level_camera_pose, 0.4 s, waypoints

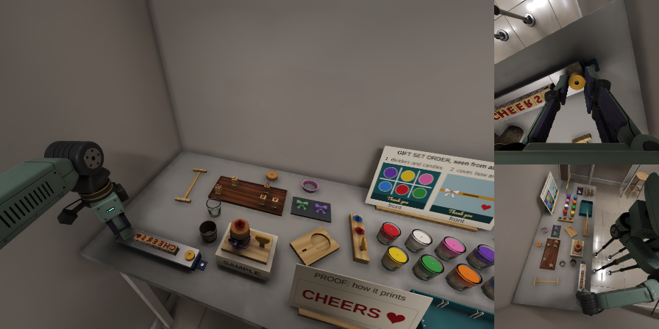R -340 489 326, 0 100 0, -73 0 68, 23. Base. Camera 540, 0 62 78, 100 0 0
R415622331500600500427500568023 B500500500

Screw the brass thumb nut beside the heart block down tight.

R415622332500600500497500600017
